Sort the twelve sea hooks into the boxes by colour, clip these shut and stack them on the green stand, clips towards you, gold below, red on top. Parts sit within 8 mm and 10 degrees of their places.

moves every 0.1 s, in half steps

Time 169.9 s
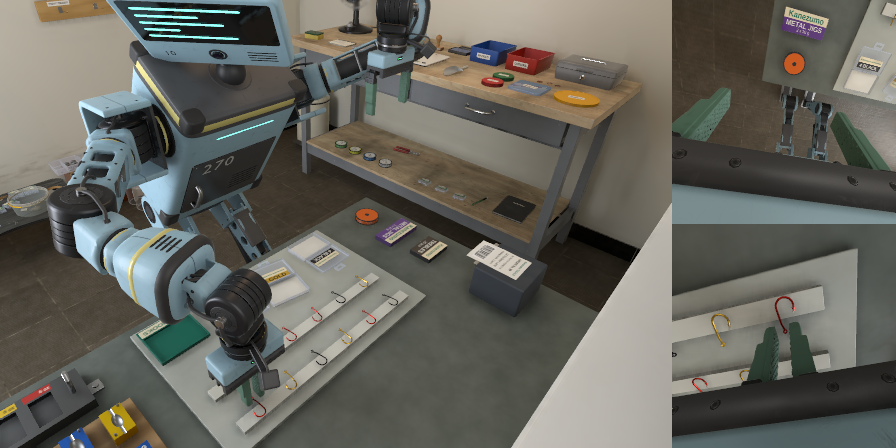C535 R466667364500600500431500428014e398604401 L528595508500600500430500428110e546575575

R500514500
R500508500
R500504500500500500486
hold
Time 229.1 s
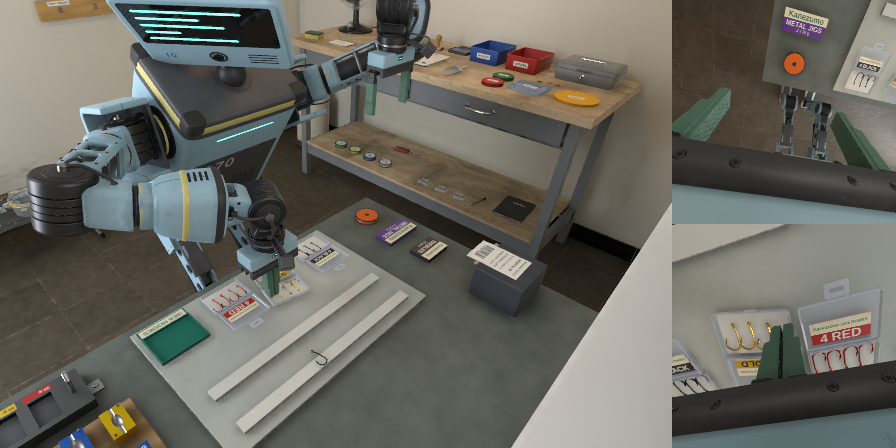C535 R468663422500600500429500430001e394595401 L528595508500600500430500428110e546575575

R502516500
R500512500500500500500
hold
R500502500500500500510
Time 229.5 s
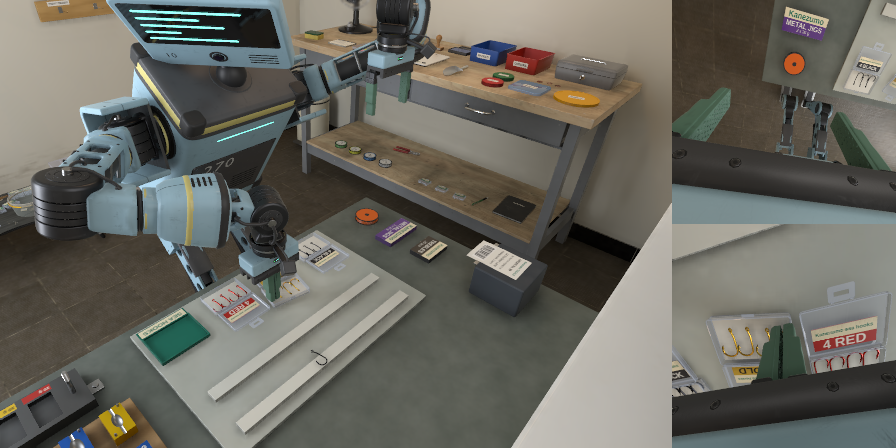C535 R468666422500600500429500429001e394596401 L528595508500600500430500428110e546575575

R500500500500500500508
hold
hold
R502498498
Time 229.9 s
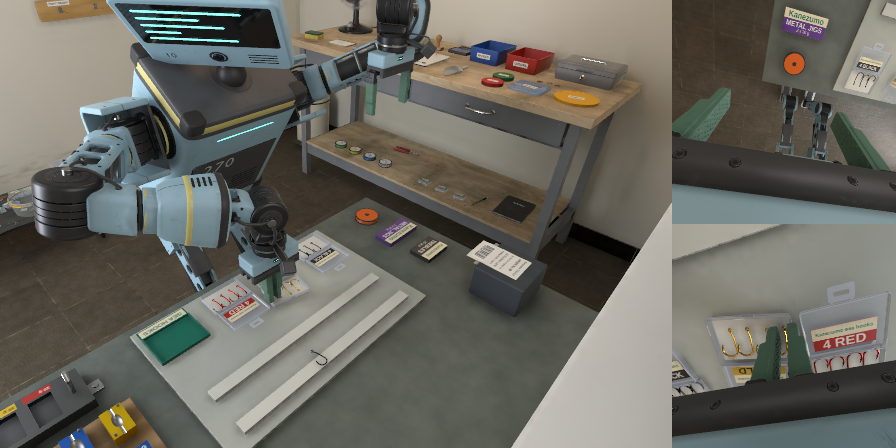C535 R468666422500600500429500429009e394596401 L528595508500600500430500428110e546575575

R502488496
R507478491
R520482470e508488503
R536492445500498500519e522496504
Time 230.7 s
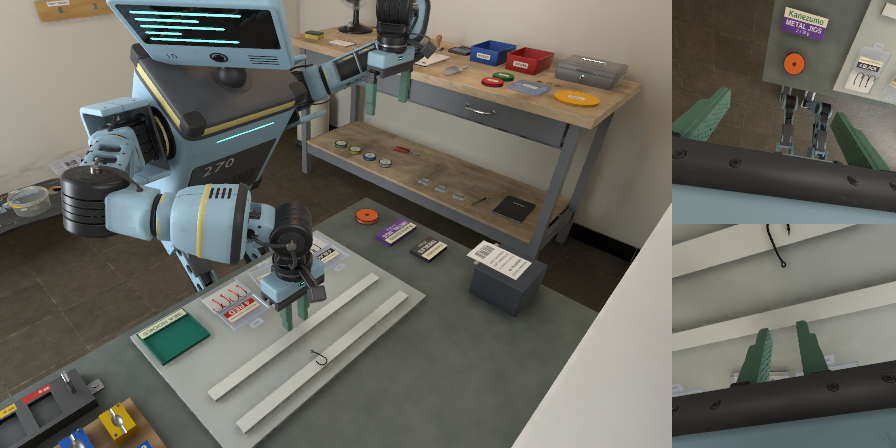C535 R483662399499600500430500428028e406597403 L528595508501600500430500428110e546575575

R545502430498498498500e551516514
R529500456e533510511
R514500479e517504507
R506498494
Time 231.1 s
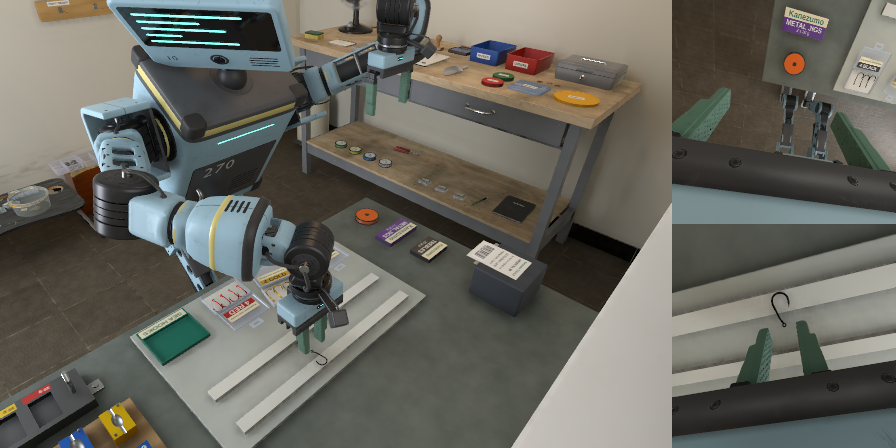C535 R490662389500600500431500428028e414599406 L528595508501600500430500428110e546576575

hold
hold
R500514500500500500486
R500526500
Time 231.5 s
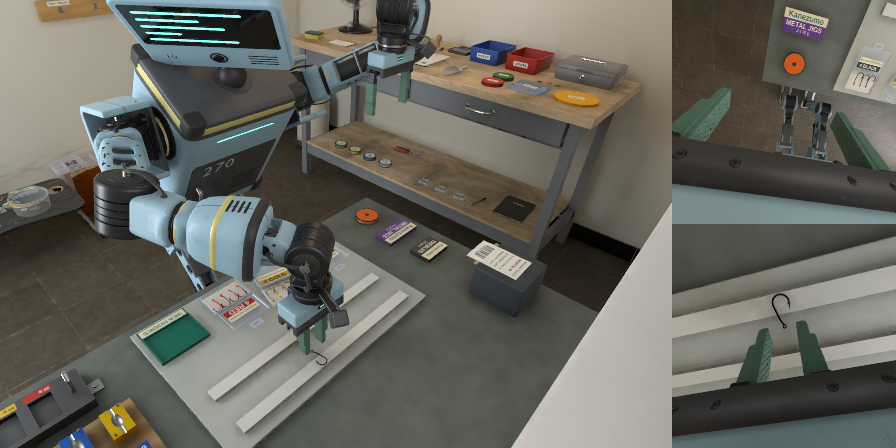C535 R490664389500600500431500428027e414600406 L528595508500600500430500428110e546576575

R500526500
R500518500
R500510500
R500506500500498500486
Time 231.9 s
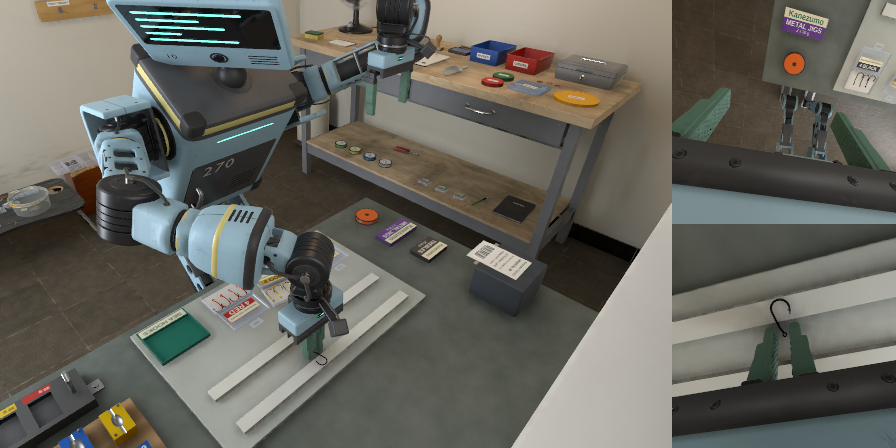C535 R490668389500600500431500428014e415602406 L528595508500600500430500428110e546576575

hold
R500500500500500500500
hold
R500498500
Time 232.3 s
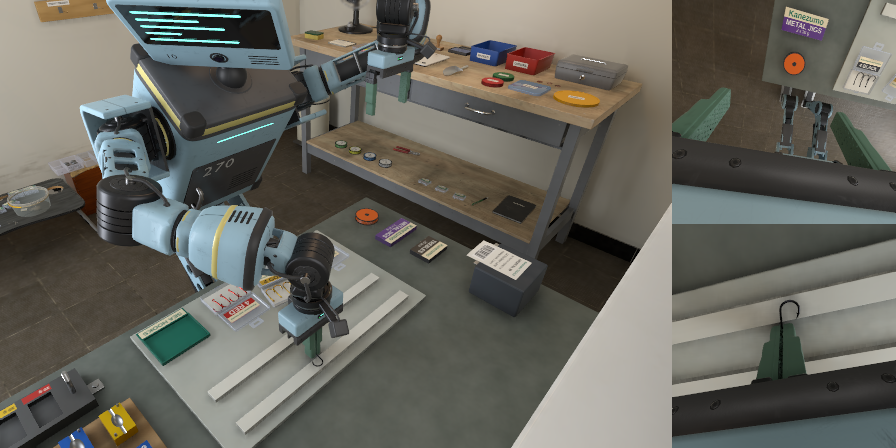C535 R490668389500600500431500427001e415602406 L528595508500600500430500428110e546576575

R500484502
R501470510
R499472536500498500500
R499482568500496500500e488476497
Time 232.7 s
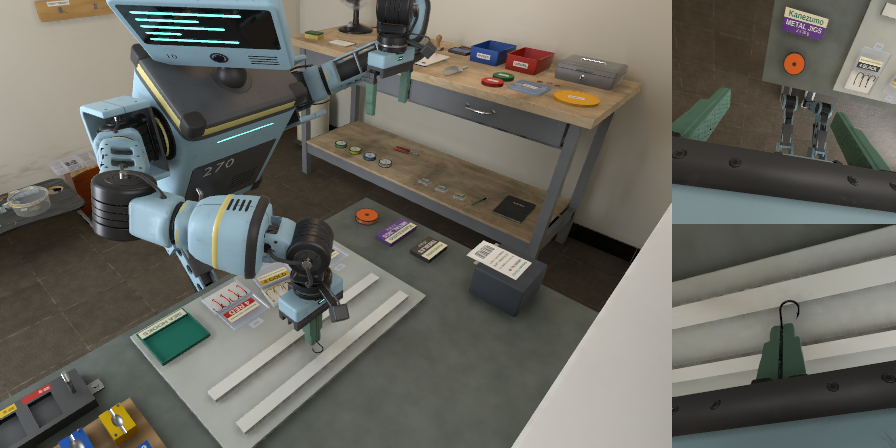C535 R490663394500600500432500427001e413600406 L528595508500600500430500428110e546576575

R500492600500494500500e492476501
R498498625502492500500e500484502
R497500635502492502500e506486506
R497500635502492502500e519486511
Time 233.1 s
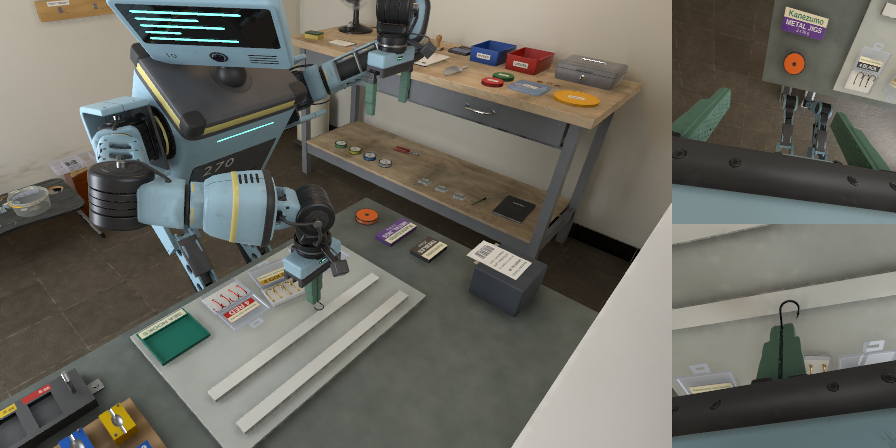C535 R489663421500600499436499423001e413595406 L528595508500600500430500428110e546575575

R499500637502492500500e529484516
R499502637500492500500
R499500637500492500500
R499500635502492502500
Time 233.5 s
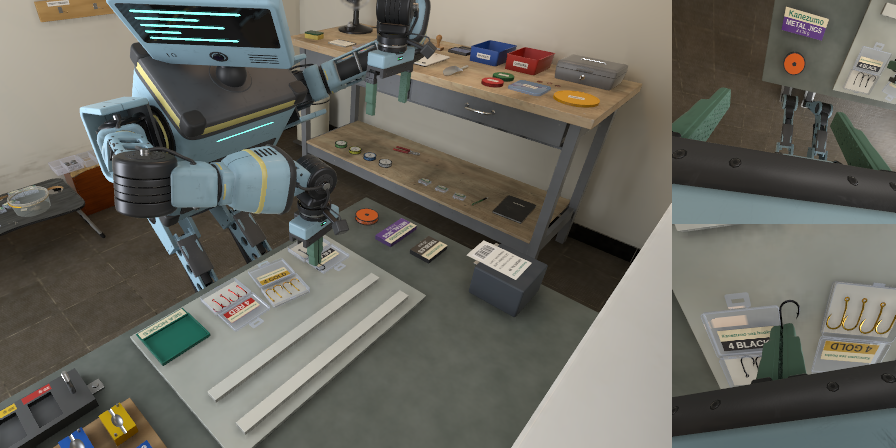C535 R489663451500600499441499419001e422593411 L528595508500600500430500428110e546575575

R498500631502492502500e559490539
R497500621502492500500e560486545
R497500593e545490537
R499498558502498500500e530496526
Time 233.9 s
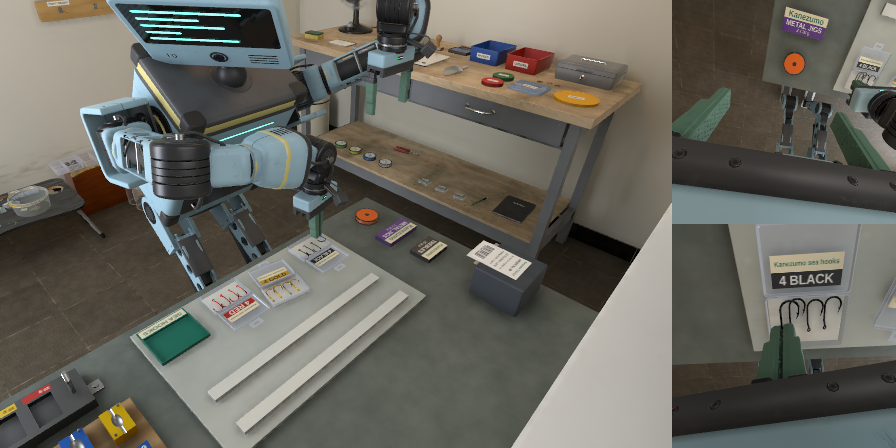C535 R488663474500600500445500417001e434590420 L528595509500600500430500428110e546575575

R498500526e515502513
R500500506500498500500e504506502
Re500506498
hold
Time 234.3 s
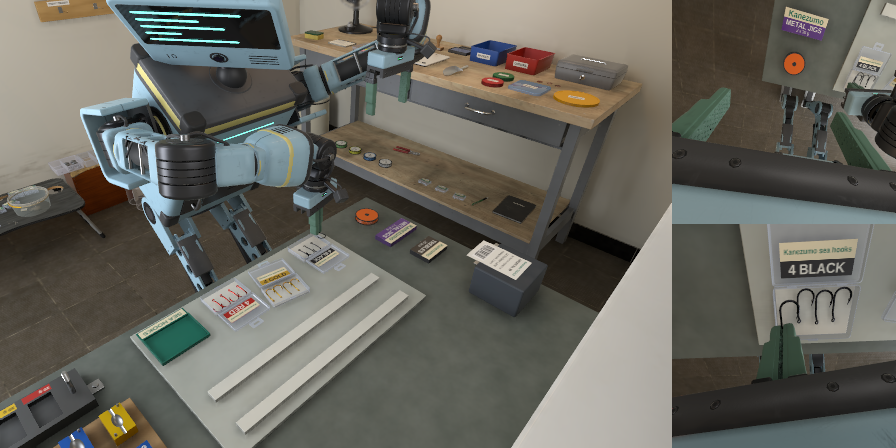C535 R488663476500600500446500416001e436591421 L528595508500600500430500428110e546575575

R500502500
R502508500
R504514500
R504514500500502500500
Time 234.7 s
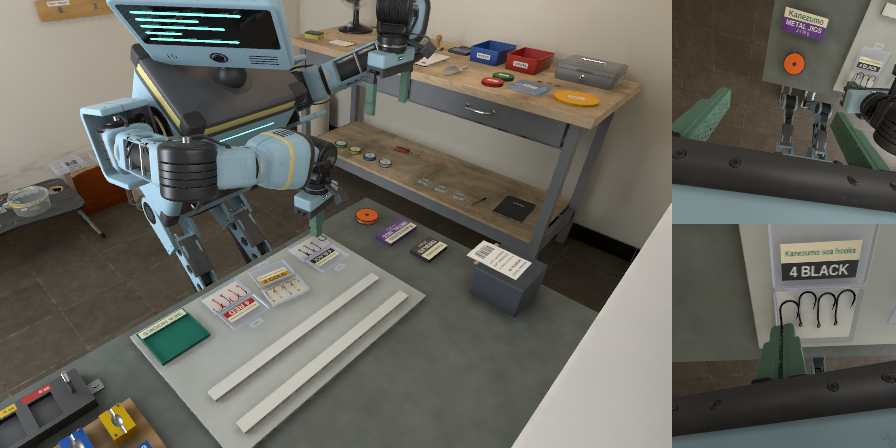C535 R489665476500600500445500416001e436592421 L528595508500600500430500428110e546576575

R502512500
hold
R500502500500500500510
R500500500500500500508
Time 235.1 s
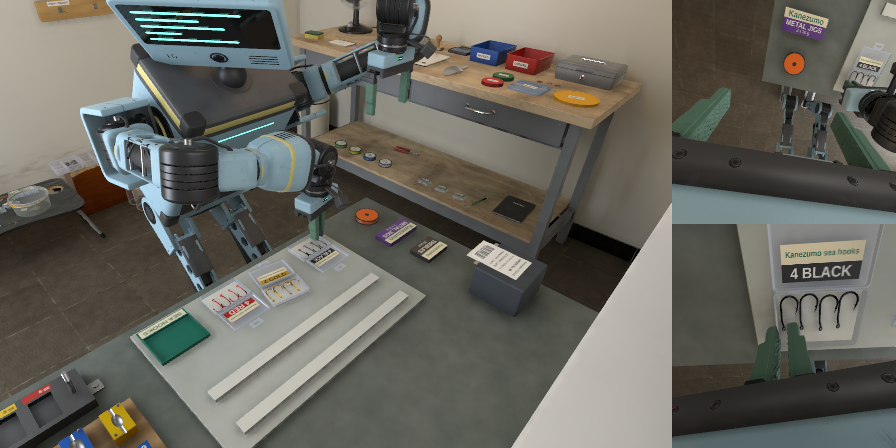C535 R489666476500600500445500417011e437593421 L528595508500600500430500428110e546576575

R500498500
R500486500
R500472500
R502470496504500504500
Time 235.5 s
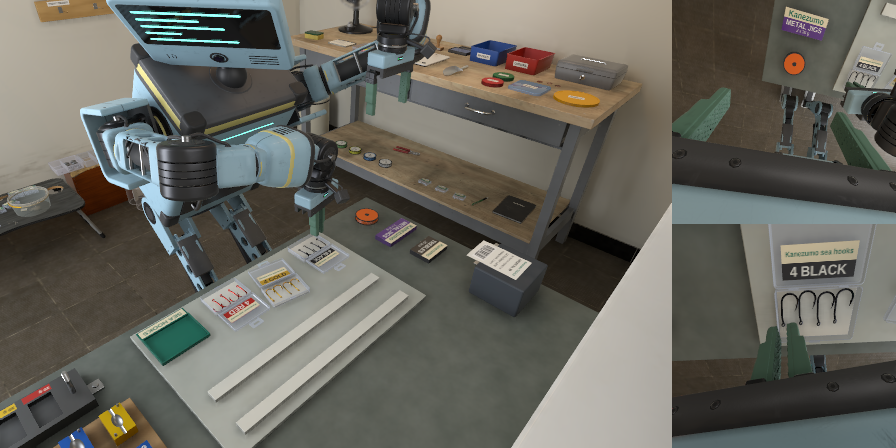C535 R489662476500600500445500417009e436591421 L528595508500600500430500428110e546576575

R505474488509502511500
R515486467520508528500
R522496448529512542540e514538501
R524498444532512546540
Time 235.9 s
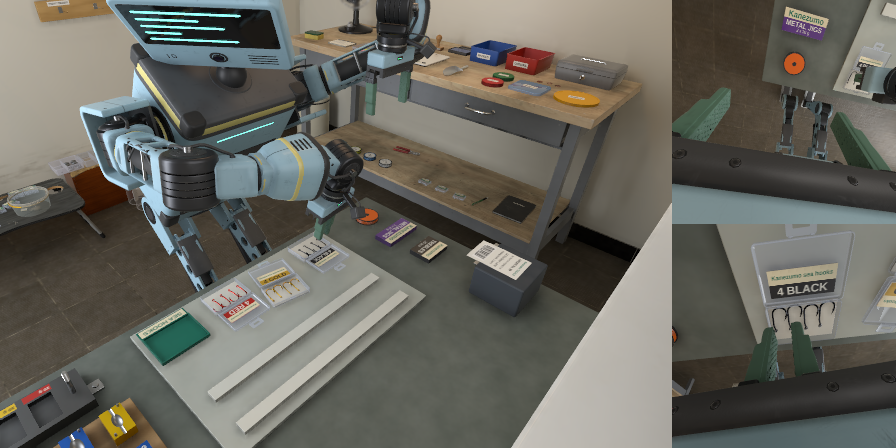C535 R492659467477596518440500420024e436596420 L528595508501600500430500428110e546575575

R522498452531512540540
R521498456531510536540
R521498456527510534540
R519504462524508530538
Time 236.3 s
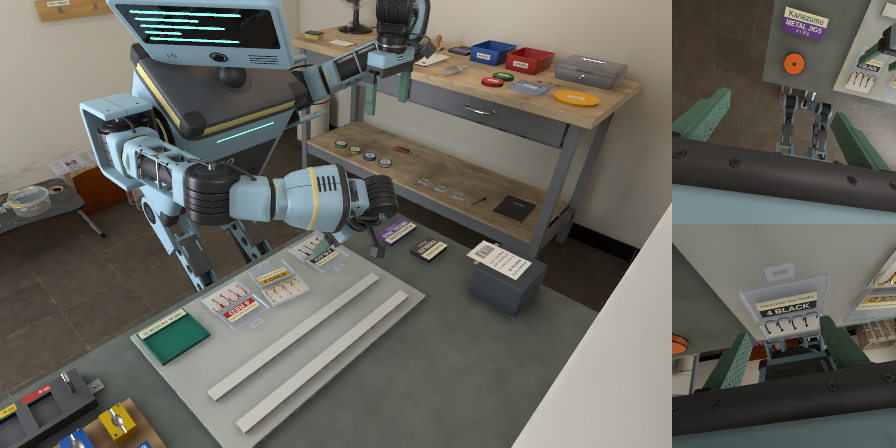C535 R497659458455579541434500425082e444606426 L528595508501600500430500428110e546575575

R515510467522508524500
R510512479513506515500
R505510492
R500506498498500502500
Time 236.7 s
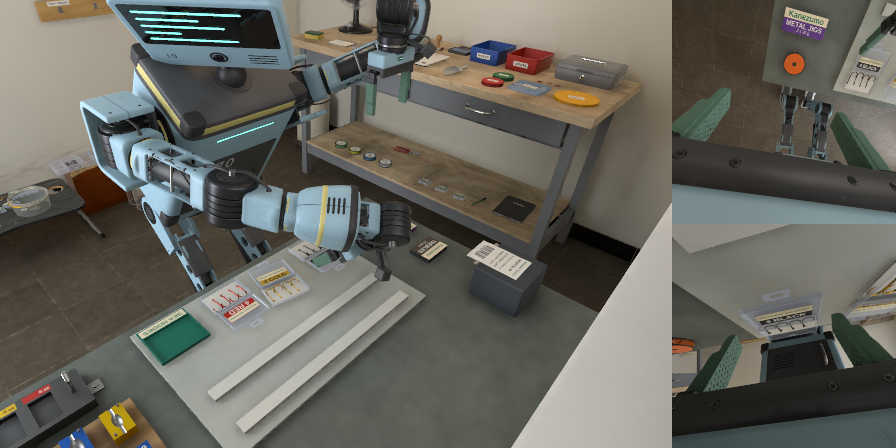C535 R498661455449570549431500427098e450613433 L528595508501600500430500428110e546575575

hold
hold
hold
R498516502
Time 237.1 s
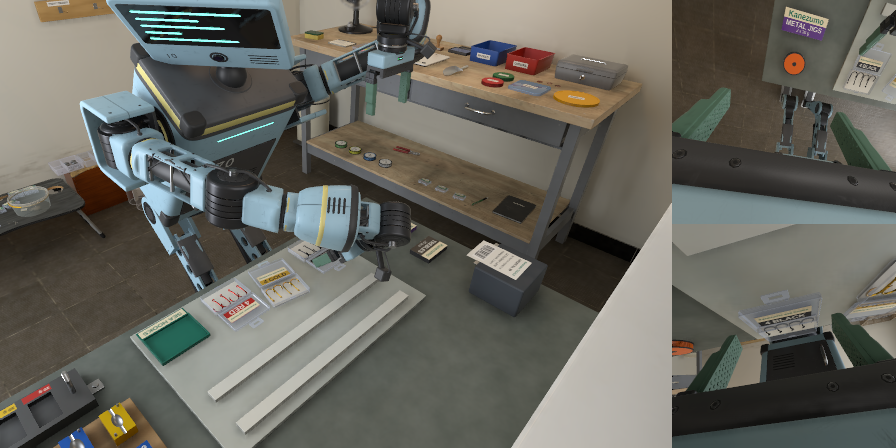C535 R498661455449571548431500427098e450613433 L528595508500600500430500428110e546575575

R494530504500498500500
R496530504
R498522502
R500512500
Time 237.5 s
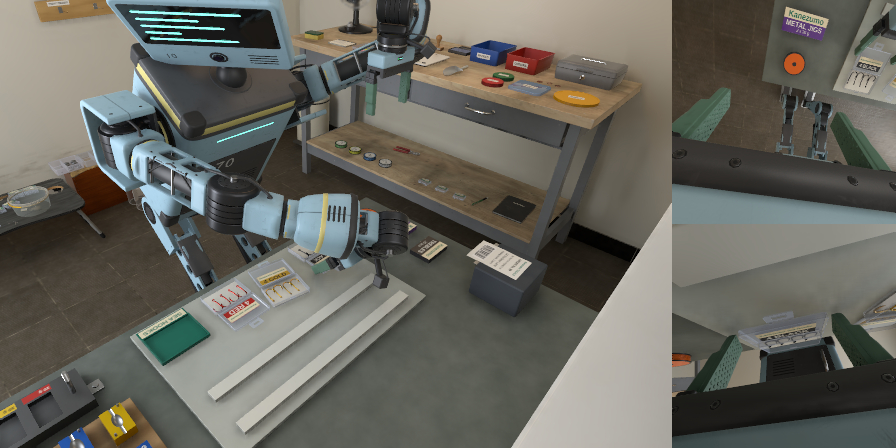C535 R498667455448570548432500427098e450616433 L528595508500600500430500428110e546575575

R500506500500500498486
hold
hold
R500500500500500500495
R500498500
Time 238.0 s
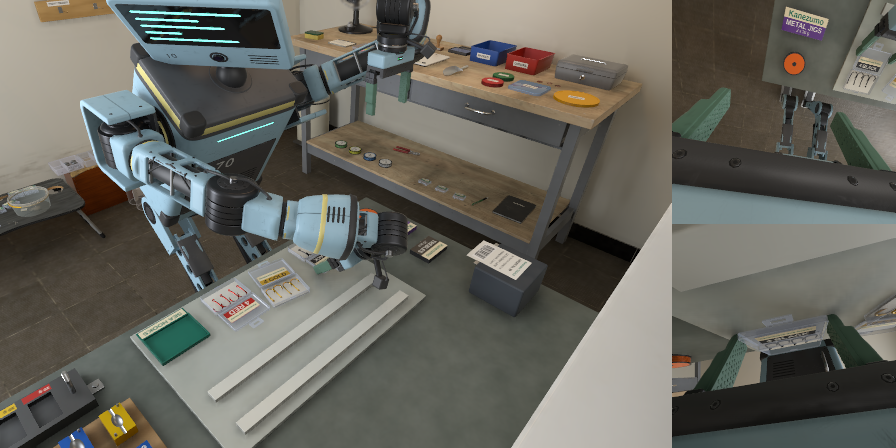C535 R498667455449571548432500427087e449616433 L528595508500600500430500428110e546575575

R500494500491500493500e489474483
R500488500482500481500
R498482500474500472500
R496478502469502464500
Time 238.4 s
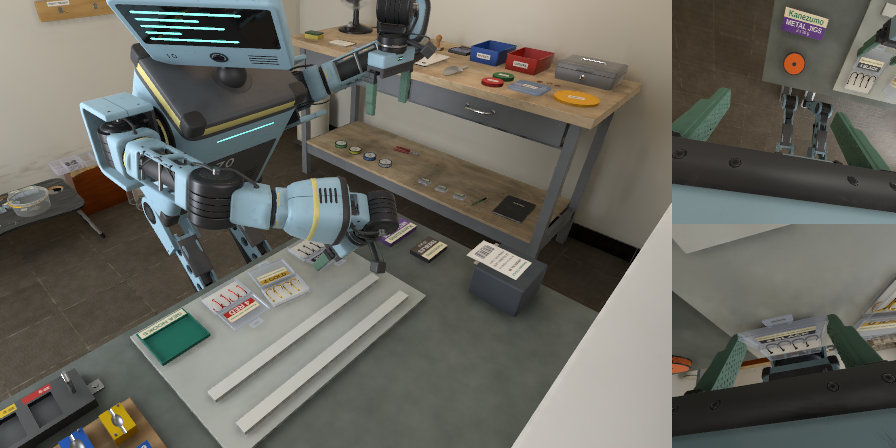C535 R498665455461585536432499427087e444608426 L528595508500600500430500428110e546576575

R496476504465502461500
R494478506461500457500
R491478509458498455500
R489478511454500451500e457422485
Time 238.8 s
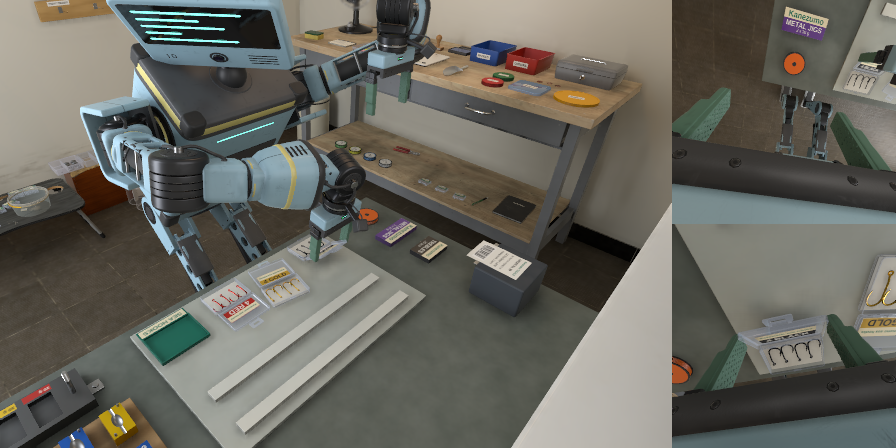C535 R496660456493600506432500427087e433595418 L528595508500600500430500428110e546576575

R485480513450500448500
R483484515456498451500
R487492513469498464500
R492496507482500479500
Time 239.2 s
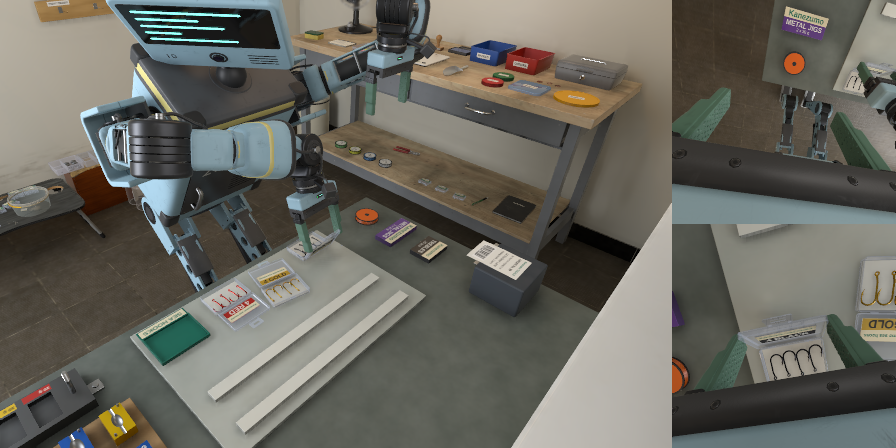C535 R494657459525594478432501427087e428581418 L528595508500600500430500428110e546576575

hold
R500502500498500500510
R500502500500500500509
R500500500500500500500
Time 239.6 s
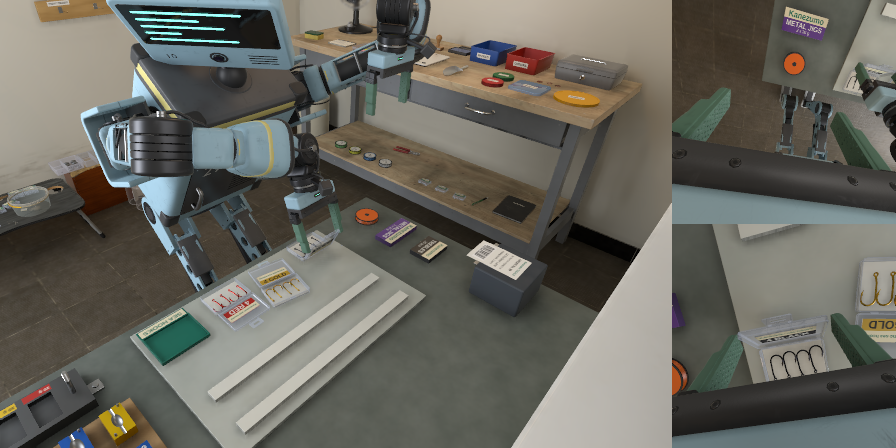C535 R494657459527593476432501427096e428580419 L528595508500600500430500428110e546576575

hold
R500500500504500506500
R500504500516500519500
R502506500531502534500
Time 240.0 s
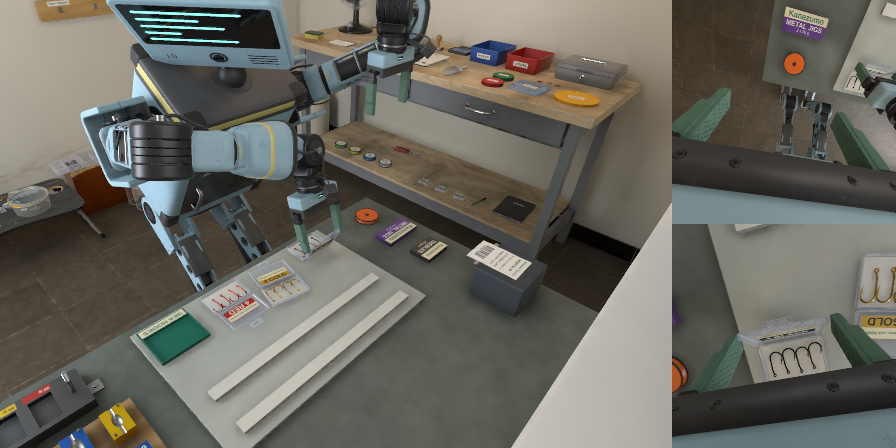C535 R494657459517597484432500427096e428582418 L528595508501600500430500428110e546575575

R500508500546502551500
R500506500557500558500
R500502502557498558500
R500500502553498556500
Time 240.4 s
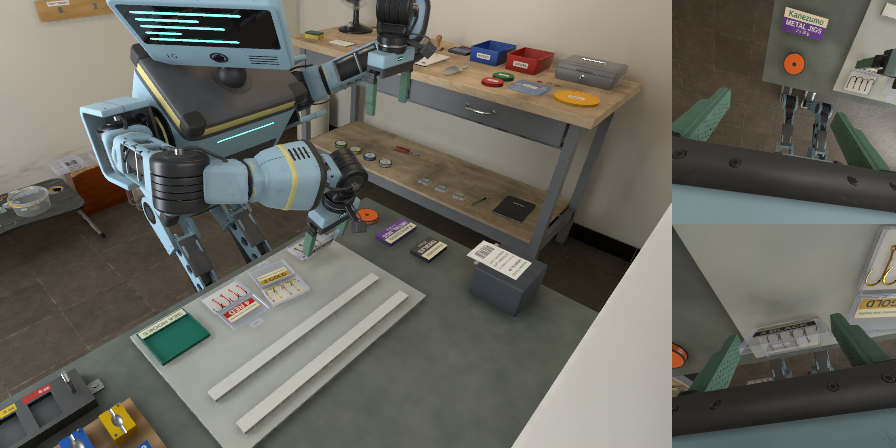C535 R493658459475594523432500427096e433595418 L528595508501600500430500428110e546575575

R500498502548500552500
R500496500542500545500
R500496498533500534500
R500498500518500519500
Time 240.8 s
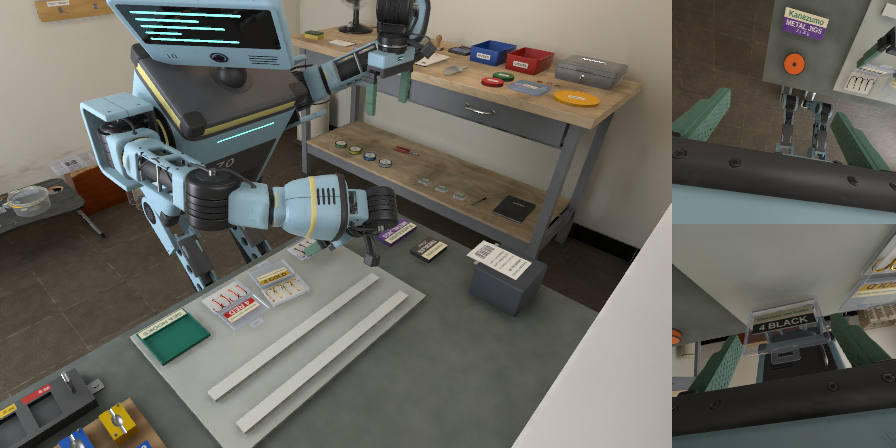C535 R493657459450572548432501427096e443608425 L528595508501600500430500428110e546575575

R500500500505500508488
hold
hold
hold
R500500500498500498495
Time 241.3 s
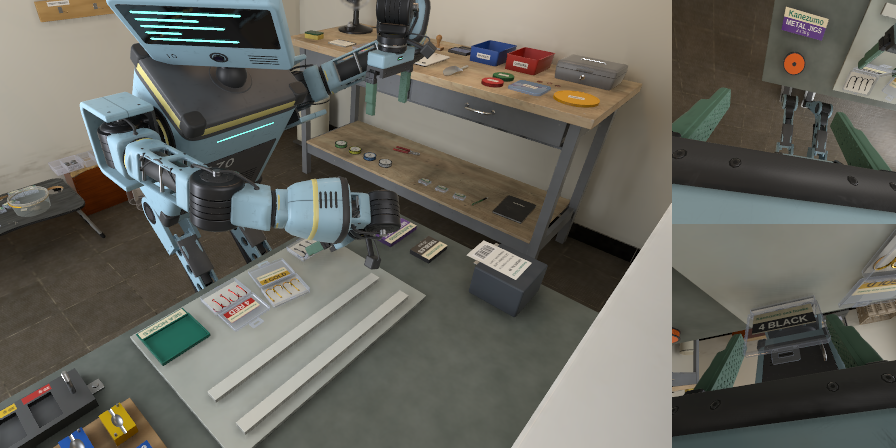C535 R493657459448570548432500427087e444610427 L528595508501600500430500428110e546575575

R498498502491500493500
R494496504483500483500
R489494509472500470500e459446463
R485494513465500461500
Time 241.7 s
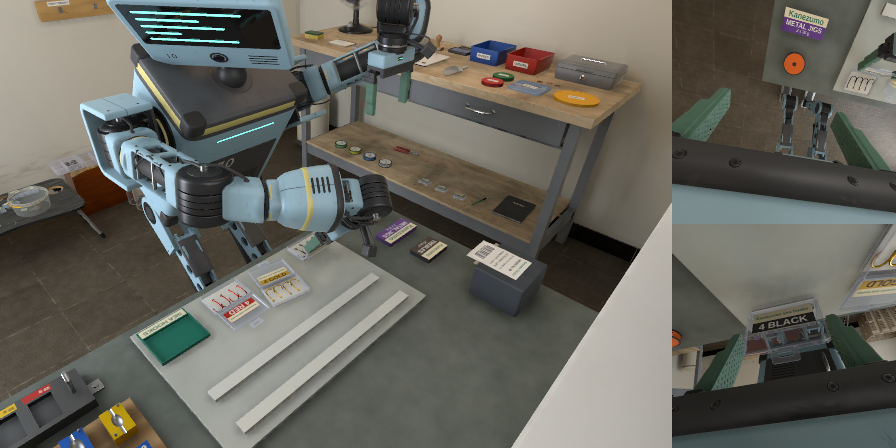C535 R492656461458582539432500427087e439603422 L528595508500600500430500428110e546576575

R483496515459500457500
R483500517454500451500
R481502518452500450500
R477508518452500448500e472428504
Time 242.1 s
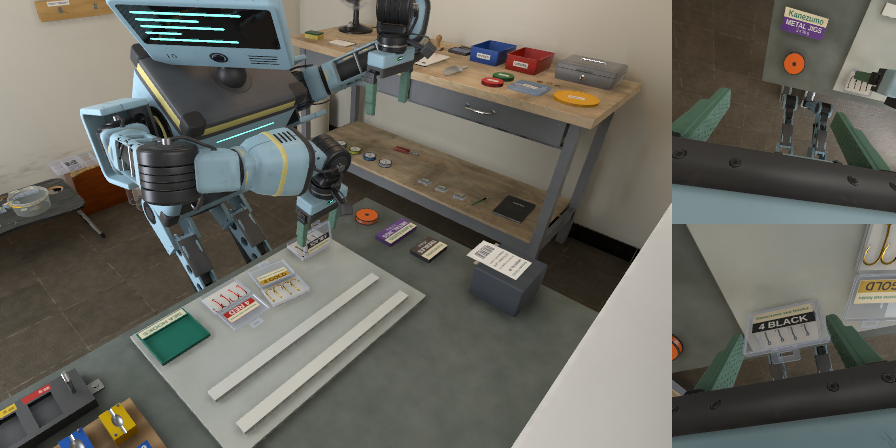C535 R489656464493600506432500427087e429589416 L528595508500600500430500428110e546576575

R479514518452500448500e489432519
R483514515461500459500
R489512511476500474500
R494510504491500489500
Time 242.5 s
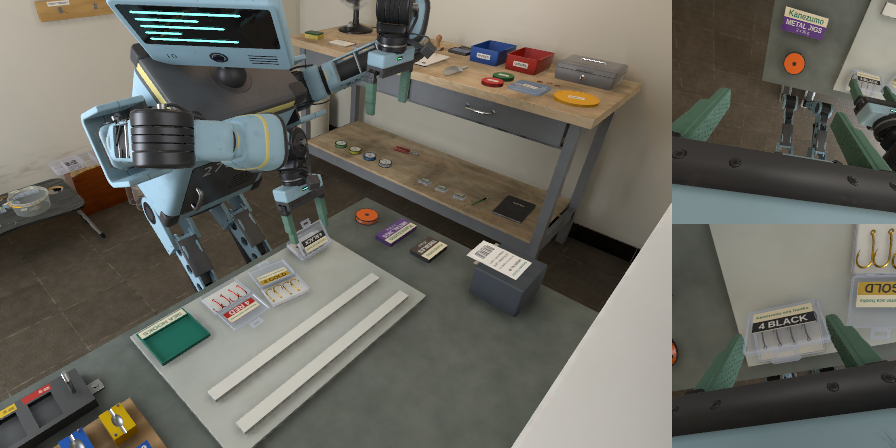C535 R486658467525594476432500427087e429578421 L528595509500600500430500428110e546576575

R498508502500500498510
R498506502502500502509
hold
hold
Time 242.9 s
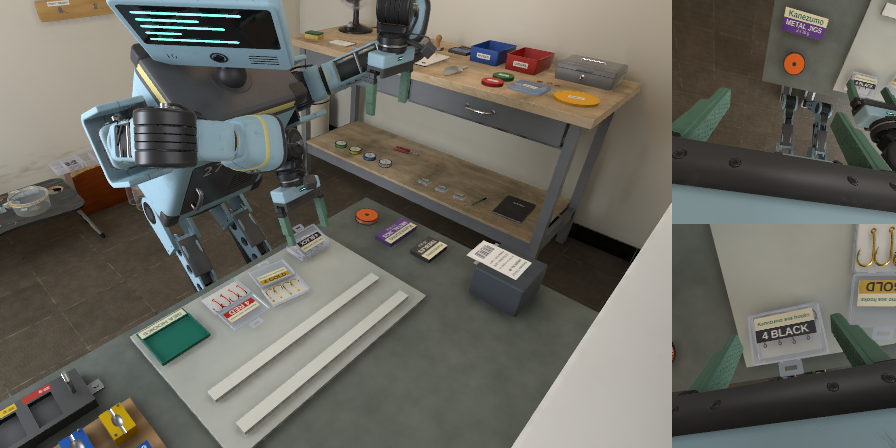C535 R485658467526593476432500427096e429578421 L528595508500600500430500428110e546576575

R502498498
R506494494504500506500
R511490489511500513500
R523480480522502524500
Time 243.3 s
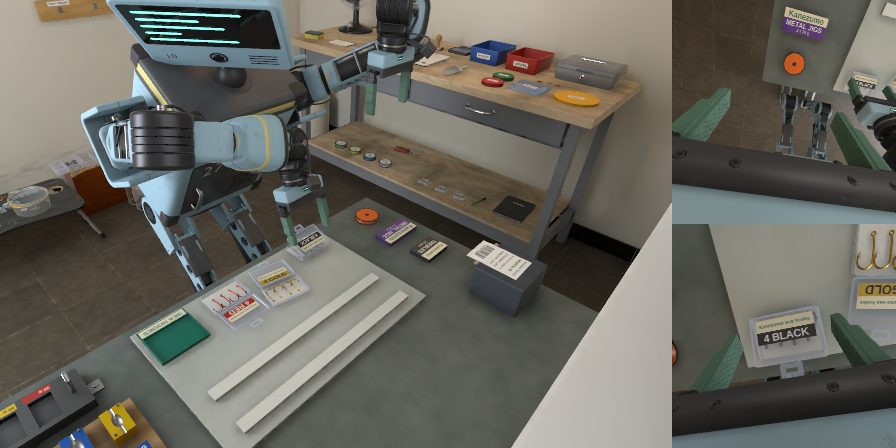C535 R486657466522595480432500427096e428579420 L528595508501600500430500428110e546576575

R530472472531502534500
R526474476528500528500
R517480485520498519464
R508490493511500509500
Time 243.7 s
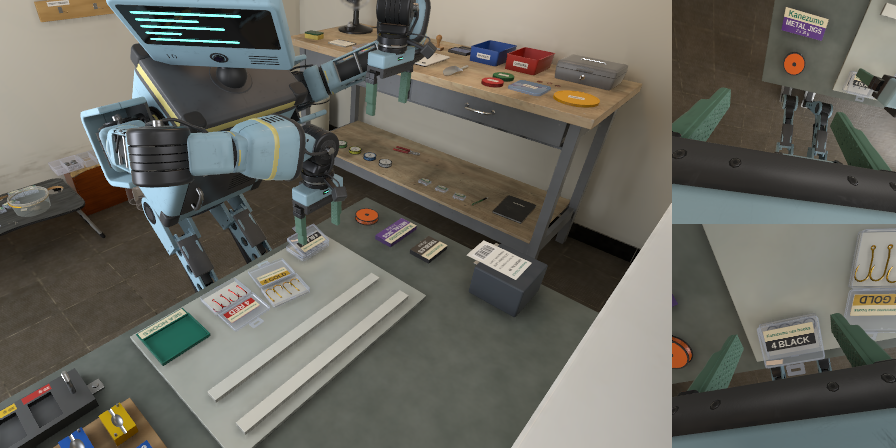C535 R491652461502600499432500427094e428584417 L528595508501600500430500428110e546576575

hold
R500500500500500500500
hold
hold
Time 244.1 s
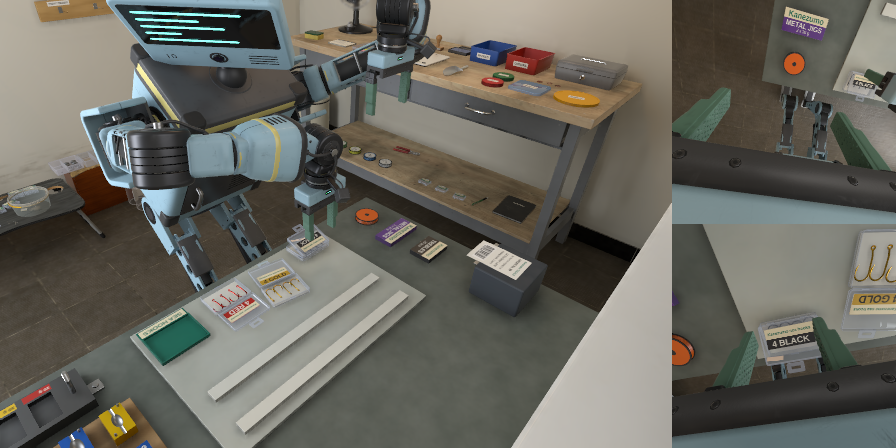C535 R492651461500600500432501427060e428584417 L528595508500600500430500428110e546576575

hold
hold
R491504509
R479510520498500502500e500490504
R472522526
